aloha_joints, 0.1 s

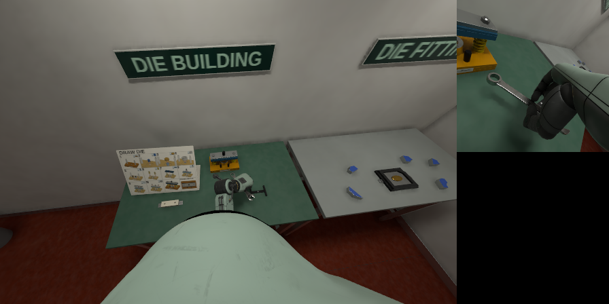R joints 3 -9 111 -35 -77 55, 489 -131 74, 6 -9 -99, 52 -85 10, 3, tips 23 39 129, 24 70 132, 8 53 78, -13 51 69. Torso joints 795. Base. Head -6 52. Camera 105 -8 918, 61 -6 -79, -10 -99 0
[0.055, -0.153, 1.944, -0.609, -1.347, 0.962, 0.03, 0.023, 0.039, 0.129, 0.024, 0.070, 0.132, 0.008, 0.053, 0.078, -0.013, 0.051, 0.069, 0.795, 0.000, 0.000, 0.000, -0.101, 0.909]

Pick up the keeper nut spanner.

[0.162, -0.193, 1.984, -0.493, -1.203, 0.736, 0.00, 0.023, 0.043, 0.127, 0.025, 0.066, 0.130, 0.008, 0.053, 0.078, -0.013, 0.051, 0.069, 0.795, 0.000, 0.000, 0.000, -0.101, 0.909]
